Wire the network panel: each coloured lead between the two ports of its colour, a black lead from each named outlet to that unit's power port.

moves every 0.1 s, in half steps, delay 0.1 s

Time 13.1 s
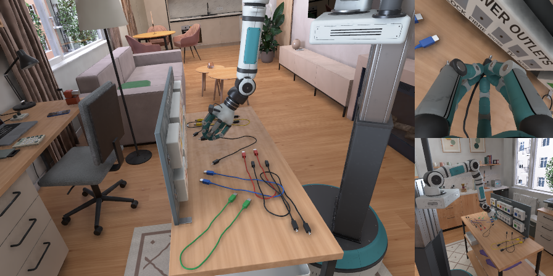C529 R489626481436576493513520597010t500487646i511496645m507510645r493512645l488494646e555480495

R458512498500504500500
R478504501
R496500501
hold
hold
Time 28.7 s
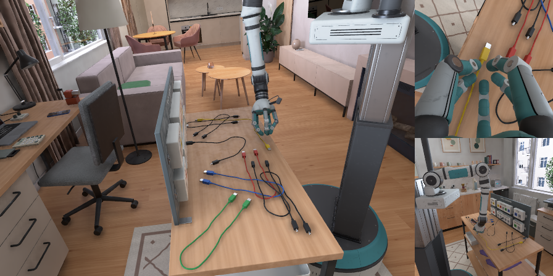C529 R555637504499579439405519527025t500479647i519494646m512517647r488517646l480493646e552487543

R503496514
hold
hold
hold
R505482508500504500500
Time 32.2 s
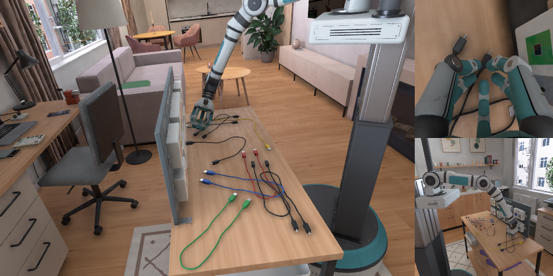C529 R477645540463579451440519577025t500479647i519494646m512517647r488517646l480493646e554511552

R496518492
R501510496
R503506499r499501501
R503506499r498501502l498501502
Rt500503500i499500500m499499500
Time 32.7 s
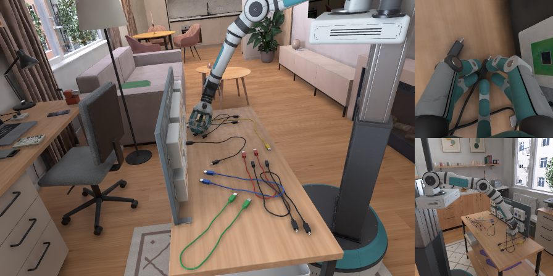C529 R475648538463579451439519577024t500479647i519494646m512517647r490515645l483493645e554516550

Rt500506499i496501500m497496500r500498501l501502501
Rr501498501l502502501
Rt500503500i496501500m497496500r501497501l502502501
Rt500501500i498500499m499498499r499500500l499501500
Rt500502499i497501498m498497498r500499499l501502499
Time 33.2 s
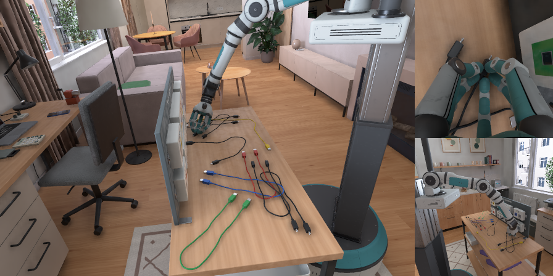C529 R475648538463579451439519577014t500485646i515495647m509513647r492513646l486494646e554516550

Rt500504499i496502498m497496498r501497499l503502499
Rt500503499l502502499
R502498501m499498499r500497499l502502499
R502496501t500502499i498500499m499498499r500497499l502502499
R502492501
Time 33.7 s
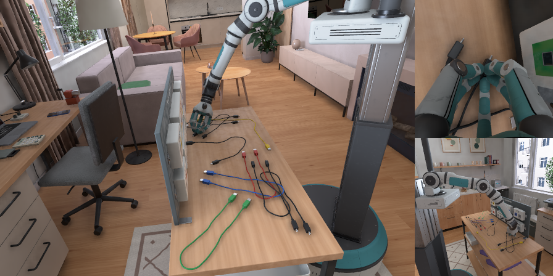C529 R475648538463579451439519577010t500487646i512496645m507510645r493512645l487495645e554516550

R502488501
R502486501
R502482501
R502476501
R502470501
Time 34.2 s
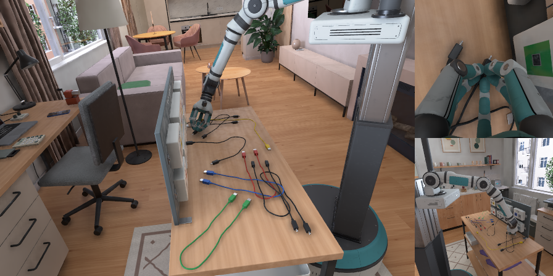C529 R475644538463579451439519577010t500488646i512496645m507510645r493513646l487495646e554512550

R504470501
R502480501
hold
hold
hold
R520488503500502500500
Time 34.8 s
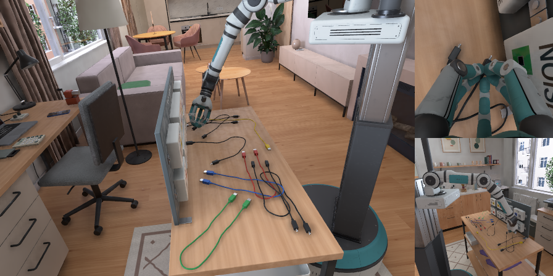C529 R475639538463579451439519577010t500488646i512496645m507510645r493513646l487495646e553506550

R536474507500506500500
R542464509499518502500
R543464511499528502500
R536470513499532502500
R525476513499534502500
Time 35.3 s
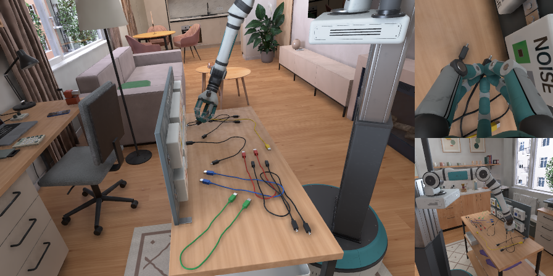C529 R483632540456578456449519584010t500488646i512496645m507510645r493513646l487495646e554493552

R517482512499536502500
R510486514497536501500
R503490514497534501500
R499492515499534502500
R495494513499536502500
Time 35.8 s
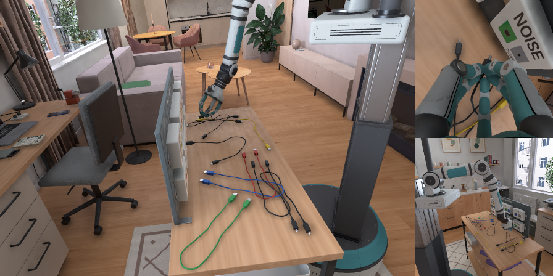C529 R486627544443577472479519596010t500488646i512496645m507510645r493513646l487495646e555484550

R487496512499536502500
R478500509499536502500
R471502509499534502500
R466506505499524502500
R468508501502514501500
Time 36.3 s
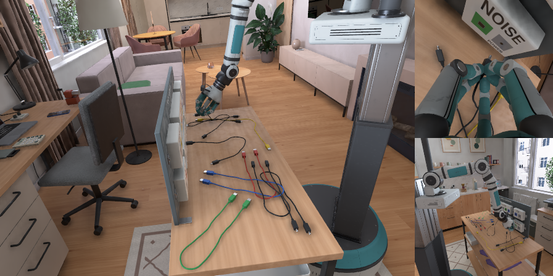C529 R481626547436576491511520597010t500488646i512496645m507510645r493513646l487495646e553483544

R481506499
R496500501500502500500
hold
hold
R497500501500502500500
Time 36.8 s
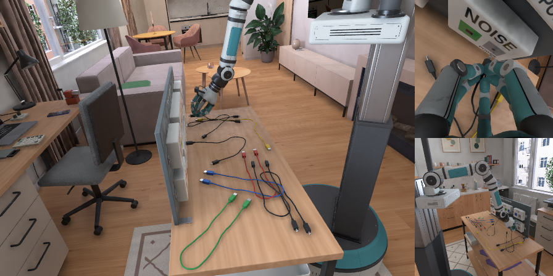C529 R476627548436576496517520596010t500488646i512496645m507510645r493513646l487495646e552485542

R491500501
R489500500501502498500
R492502499501502498500
R492502499
R494506500
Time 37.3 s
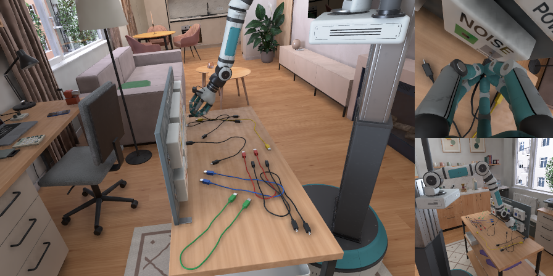C529 R474627548436577497519519596010t500488646i512496645m507510645r493513646l487495646e551486541

R497508501
R498506499
R494502500
R494502500
R496502501
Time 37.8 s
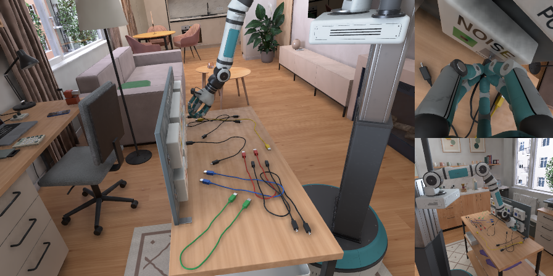C529 R472629548437577497519519596010t500488646i512496645m507510645r492513646l487495646e551488541

hold
hold
R500498500499500515500
R502498501497500526500
R503498503497500531500
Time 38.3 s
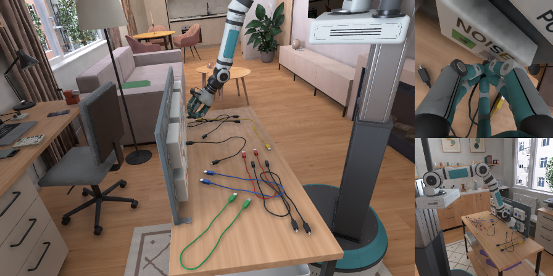C529 R471629547434575497519520596010t500488646i512496645m507510645r492512646l487495646e551489541

R503498503499498532500
R502498501498498533500
R502498501498498533500
R501498503498500533500
R499498502497500531500
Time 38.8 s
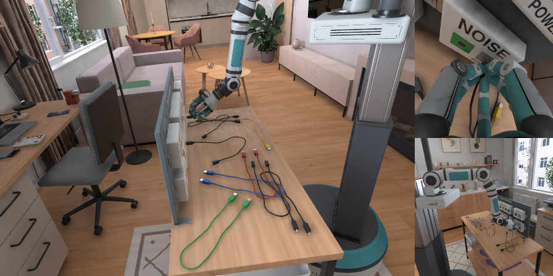C529 R472628547416554495511526596010t500488645i512496645m507510645r492513646l485496646e551497544

R497498501499500521500
R493496502
R489496502
R485496501
R480496501
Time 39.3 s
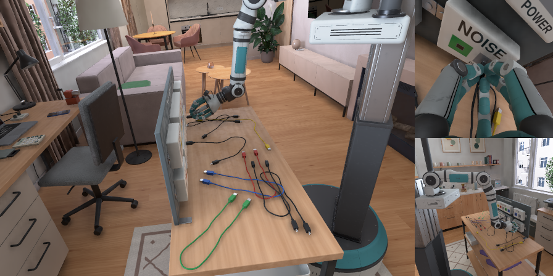C529 R472628547409542495507528596010t500488645i512496645m507510645r492513646l485496646e551504545

R480496501
R482494502
R478494501
Rm499499499
hold
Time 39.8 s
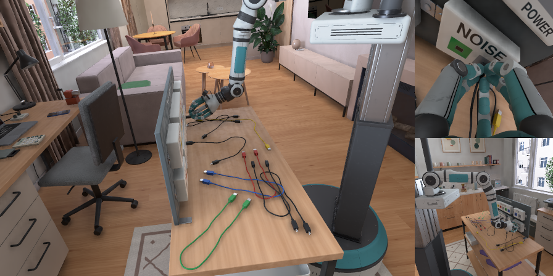C529 R471628547410542494507528596009t500488645i512496645m507510645r493512645l485495646e551504544

hold
R484496503
R489496502
R492496504
R499498504
R503498503
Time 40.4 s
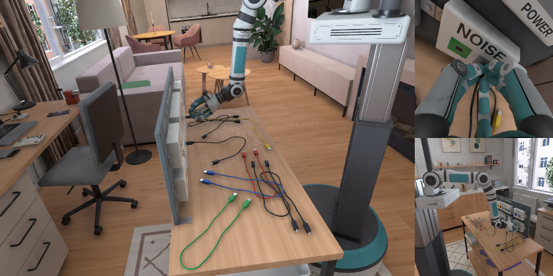C529 R471628547409542494507528596009t500488645i511496645m507509645r492512645l485495646e551504545

R505498504
R508496503t500499500i501500500m501501500r500499500l502501499
R508494503499500502500t500494501i505499502m503504502r497503501l498500500
R508494503t500492501i507498502m505507502r496506502l494499501
R508492501t500493501i507498502
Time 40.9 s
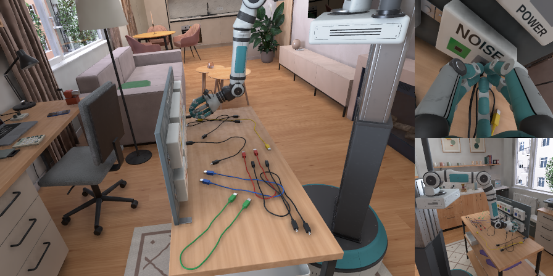C529 R472626548409540494507528596013t500485646i514496645m508512646r491512646l486495646e551503545

R513486500
R518480502
R528474504
R542472502
R552472504
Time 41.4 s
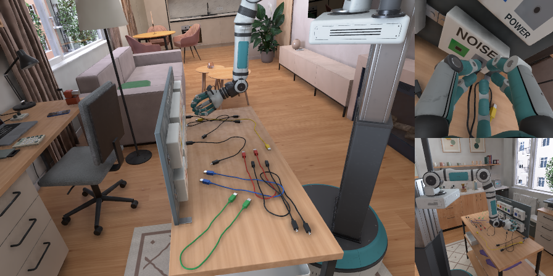C529 R477621548409540495507528596025t500480647i520494647m512516647r488517647l481494647e552498546

R558476504
R554482505
R543488505
R525494503
hold
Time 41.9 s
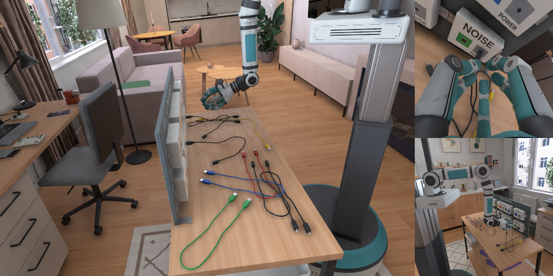C529 R490616549409541494507528596025t500480647i520494647m512517647r488517647l481494647e553490550

hold
hold
R515492501496514499500
R527482501492530497500
R530484498489542496500
R526494499487550495500
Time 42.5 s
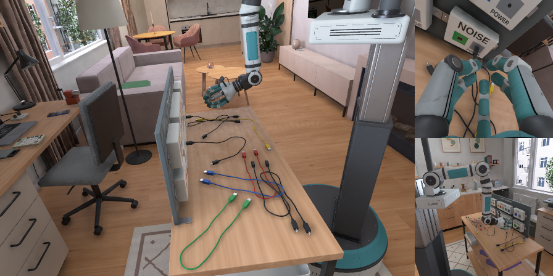C529 R493613549409542506521532592025t500480647i520494647m512517647r488517647l481494647e553487547

R522502499487554495500
R519504501487556495500
R522506499487556495500
R519508501487556495500
R516512502485556495500
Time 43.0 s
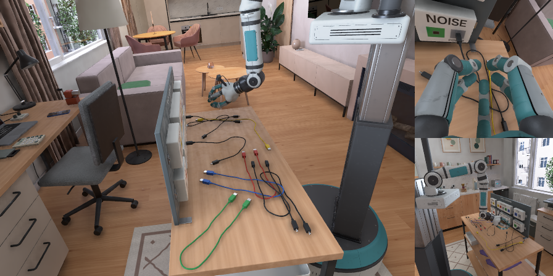C529 R499614550424549543563540566025t500480647i520494647m512517647r488517647l481494647e550483526

R517514500485556495500
R517514500485556495500
R515514501485556495500
R515516501485554495500
R515518501486554493500
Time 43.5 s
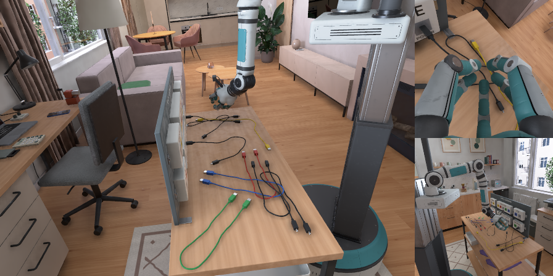C529 R504618551456560567588543520025t500480647i520494647m512517647r488517647l481494647e551481512

R514520503486554493500
R514520503485554495500
R514520503487556495500
R514522503485556495500
R515524505485554495500
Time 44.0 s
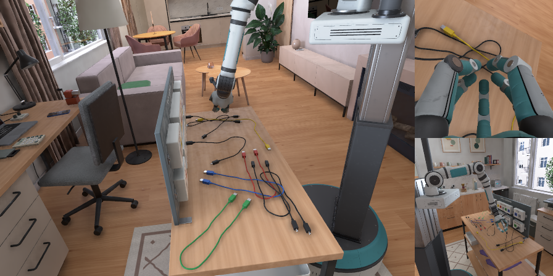C529 R508623552495570571587537469025t500480647i520494647m512517647r488517647l481494647e550485512

R515526505485554495500
R513526505485554495500
R513528505485554495500
R511530506485554495500
R511534506487552495500
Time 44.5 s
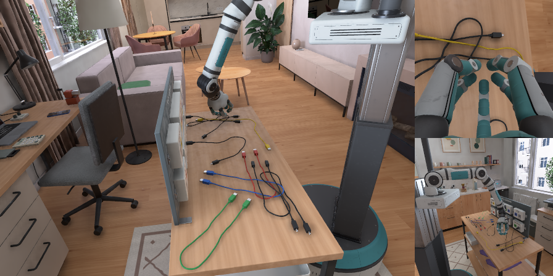C529 R512631552532579553561526425025t500480647i520494647m512517647r488517647l481494647e548495519

R509538505489542496500
R508538503492530497500
R506524502496516499500
R504510501
hold
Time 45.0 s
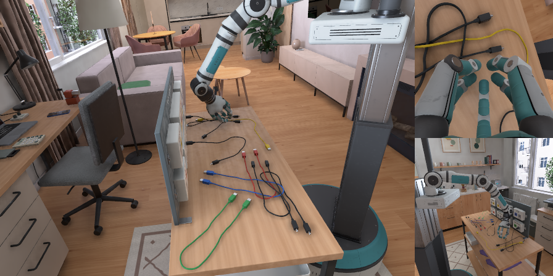C529 R514639553547581536538518409025t500480647i520494647m512517647r488517647l481494647e549510527

hold
R515506516500510500500
R530512530499522502500
R536516536499530502500
R535518534500532500500
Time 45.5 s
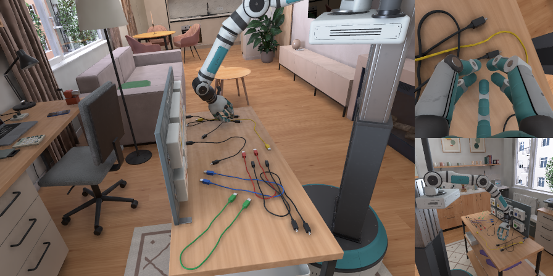C529 R518640557550581530527518406025t500480647i520494647m512517647r488517647l481494647e549510530

R532524529500530500500
R527528520500524500500
R519524513500514500500
R514520507
R509512499
